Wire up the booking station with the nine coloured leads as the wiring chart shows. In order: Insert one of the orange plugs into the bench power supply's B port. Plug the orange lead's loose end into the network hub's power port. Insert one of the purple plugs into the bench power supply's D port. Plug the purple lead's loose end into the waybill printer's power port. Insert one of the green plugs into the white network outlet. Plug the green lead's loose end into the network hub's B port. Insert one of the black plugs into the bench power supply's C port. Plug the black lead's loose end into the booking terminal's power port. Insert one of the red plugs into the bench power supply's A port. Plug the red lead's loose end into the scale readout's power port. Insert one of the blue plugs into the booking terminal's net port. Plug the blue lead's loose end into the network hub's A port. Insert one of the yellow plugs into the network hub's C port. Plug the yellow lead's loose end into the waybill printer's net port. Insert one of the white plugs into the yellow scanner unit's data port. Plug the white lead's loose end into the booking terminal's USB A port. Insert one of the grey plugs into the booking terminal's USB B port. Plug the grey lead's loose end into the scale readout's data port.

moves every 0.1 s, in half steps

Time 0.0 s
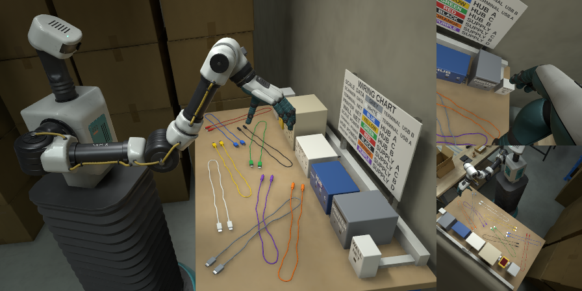C534 R527610434500600500596500473096t515488623i521606624m504606625r487607622l472604602e451619424

R497496502
B500502502
B501509507
B502518515
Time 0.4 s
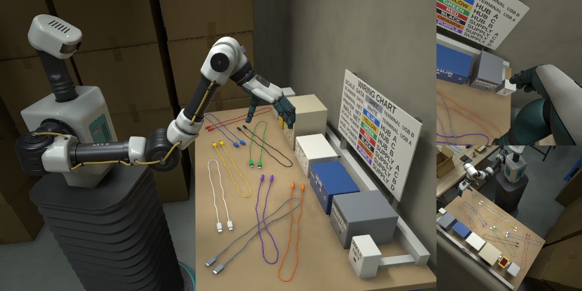C534 R528609437500600501597500474096t515488623i521606624m504606625r487607622l472604602e451619426

B503528523
B503537530
B503545536
B504552542
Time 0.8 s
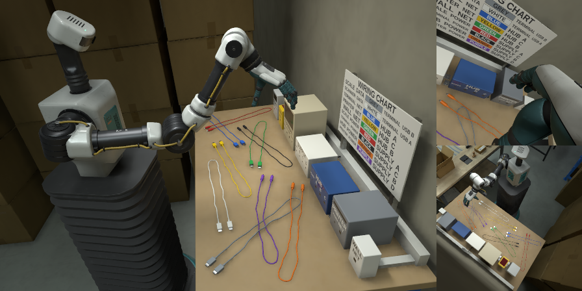C534 R535610468500600500599500484096t515488623i521606624m504606625r487607622l472604602e459619446

B504558547
B504563552
B504567555
B504569556
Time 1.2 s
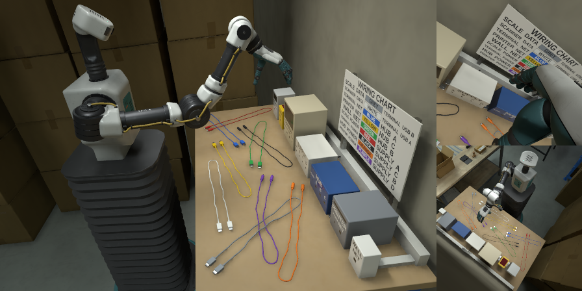C534 R540610518500600501600500499096t515488623i521606624m504606625r487607622l472604602e468619483

B504572559
R497498502 B504572559
B504570558
B504568556
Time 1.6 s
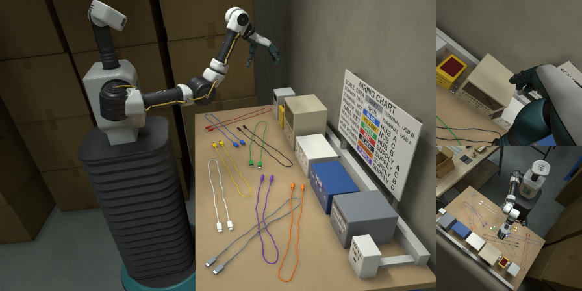C534 R538610567500600500599500514096t515488623i521606624m504606625r487607622l472604602e472619527

B503564552
B503560549
B504554544
B504546538
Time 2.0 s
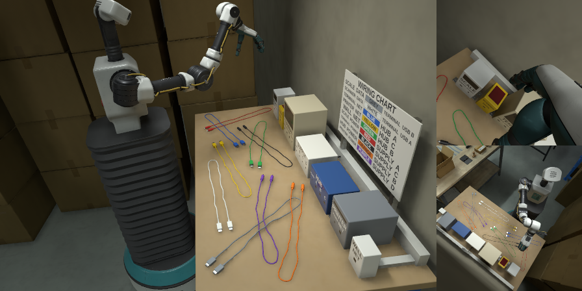C534 R527610619500600500596500530096t515488623i521606624m504606625r487607622l472604602e469619564

B503539532
B502530525
B502521517
B501512510
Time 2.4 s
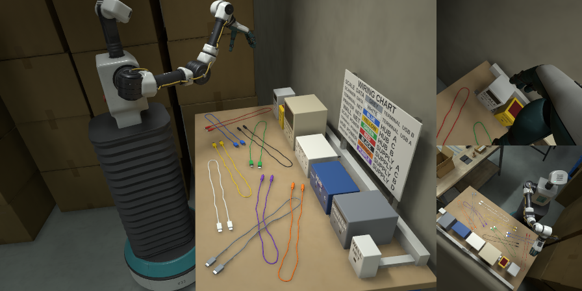C534 R520610639500600500593500536096t515488623i521606624m504606625r487607622l472604602e465619583

hold
hold
hold
hold
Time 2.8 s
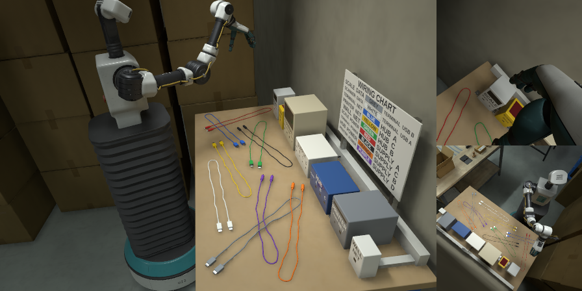C534 R520610639500600500593500536096t515488623i521606624m504606625r487607622l472604602e465619585

hold
hold
R497498502
R502500496500502500500
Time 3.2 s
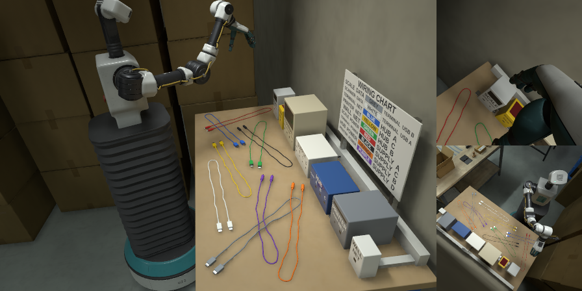C534 R520610639500600500593500536096t515488623i521606624m504606625r487607622l472604602e465619585

R511506491502508499500
R522512485502514499500
R531518481504518499500
R540524473506522498500
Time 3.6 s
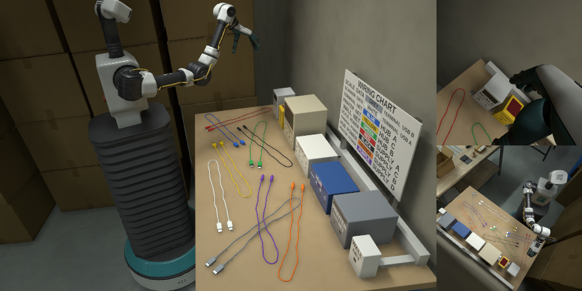C534 R525613636500600503596499527096t515488623i521606624m504606625r487607622l472604602e466621584

R551534465508530497500
R559540456506534495500
R568546444507540492500
R575552433507544492500
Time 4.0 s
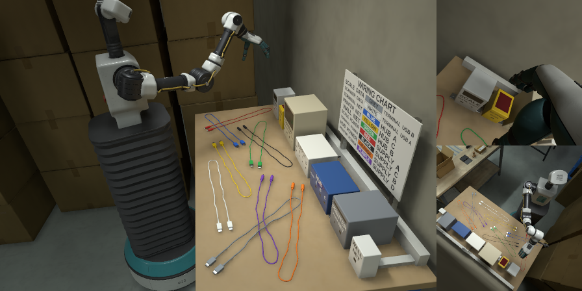C534 R537621628504600506600496506096t515488623i521606624m504606625r487607622l472604602e468626579

R579558422507548489500
R582564410507550487500
R583570399506552482500
R582570384505554478500
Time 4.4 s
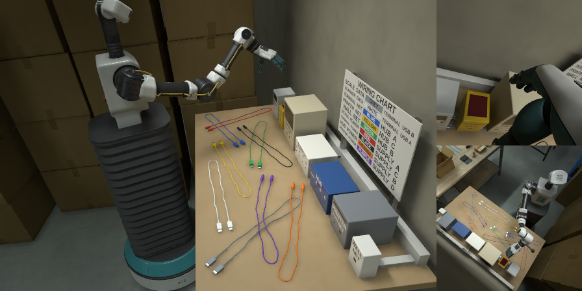C534 R554634610515598508595488471096t515488623i521606624m504606625r487607622l472604602e471635570

R577570372504554473500
R575570359502554470500
R567570347498554466500
R560564338497550461500
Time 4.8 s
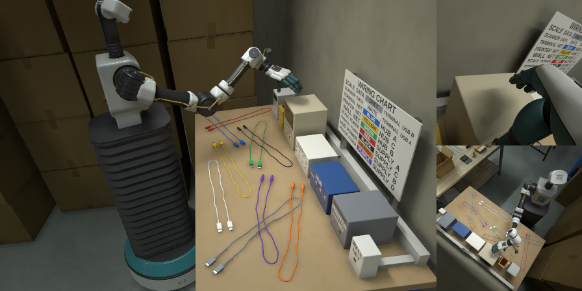C534 R572651577539592498569469435096t515488623i521606624m504606625r487607622l472604602e471647558

R549558331494546457500
R540548325491542453500
R529544324487536452500
R525558316481530451500t495512505
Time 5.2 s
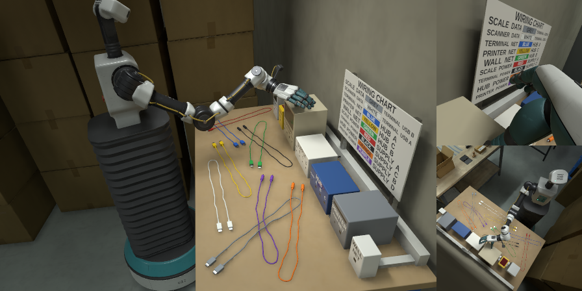C534 R580654542565574483535450421096t533480619i521606624m504606625r487607622l472604602e469656541

R516560321476522450500t485515506
R510554329469514451500t476511505
R501542341464506452500t472505503
R490490368467494449500t495499499
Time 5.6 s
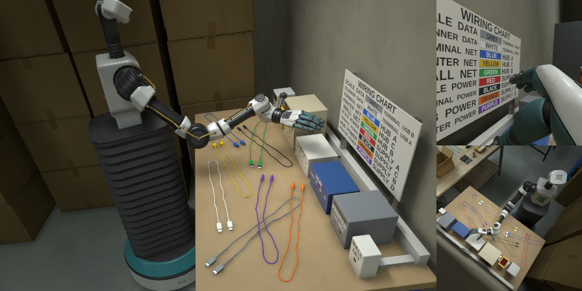C534 R583662507584544468510430429096t513492624i521606624m504606625r487607622l472604602e462666521

R476480389470484455500t501496499
R472472407472474461500
R476476425475464469500
R482482445478456479500
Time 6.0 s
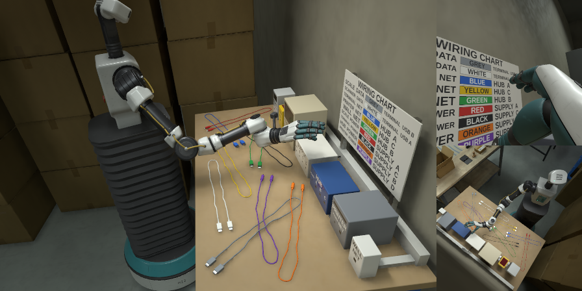C534 R579657490597517481504417445096t515489623i521606624m504606625r487607622l472604602e453668502

R487488467478450489500
R487494487482446499500
R488504504484442512500
R488516514487444523500
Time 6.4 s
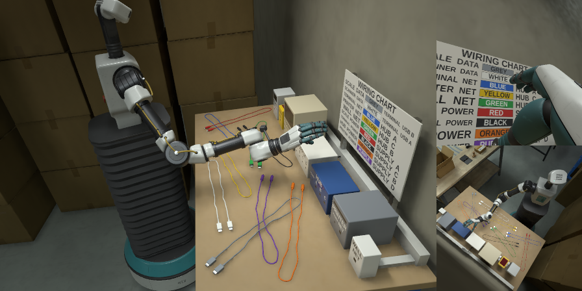C534 R578657489597520517525411461096t515488623i521606624m504606625r487607622l472604602e446664487

R489526522492450532500
R489534522494456538500
R486536518495464542500
R483540514496472544500
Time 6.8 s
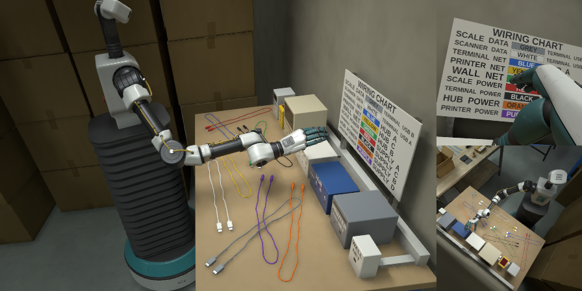C534 R575667493579545541557421476096t515488623i521606624m504606625r487607622l472604602e443660479

R480538511496478544500
R478538505496484547500
R476540496496490547500
R473536488496494544500
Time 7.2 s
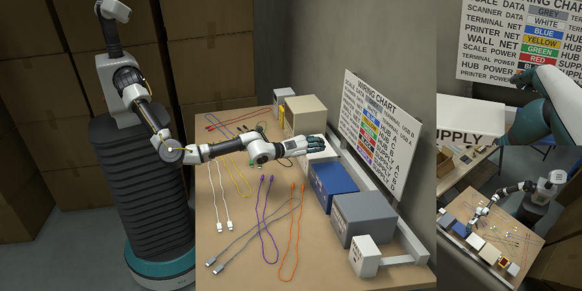C534 R571677493556568547581443485096t515488623i521606624m504606625r487607622l472604602e443656476

R471536482495498542500
R471532480495502542500
R472528474495506539500
R472522471495510535500
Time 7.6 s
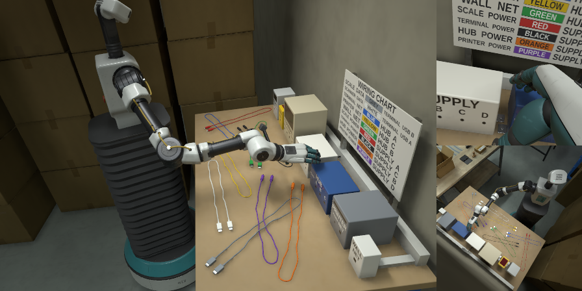C534 R565684488536582545593468484096t515488623i521606624m504606625r487607622l472604602e443653474

R471520470493510533500
R472516471494510531500
R475514471496512527500
R473518473494512525500
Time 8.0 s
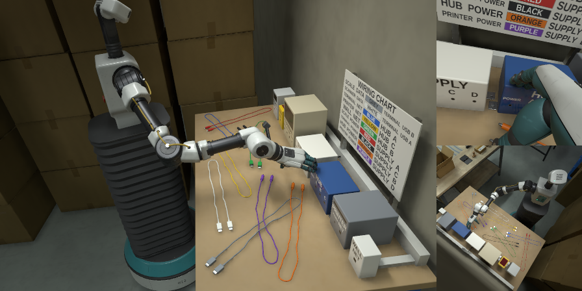C534 R559686482524589539596484478096t515488623i521606624m506610624r491612620l472604602e443651472

R475522471496512524500r497494502
R476526473497512525500m497495501r497492503
R480526475499512524500m495491503r497495502
R481526479499510521500m492486504r499500500
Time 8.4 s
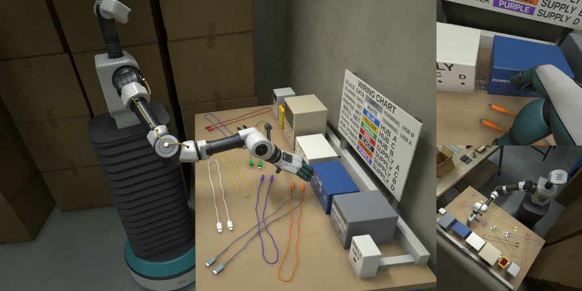C534 R555691476514593535596496471096t515488623i521606624m505606625r487605622l472604602e443650471

R491502492499508511500m497497501
R492494499498504507500m499501500
hold
R496494501
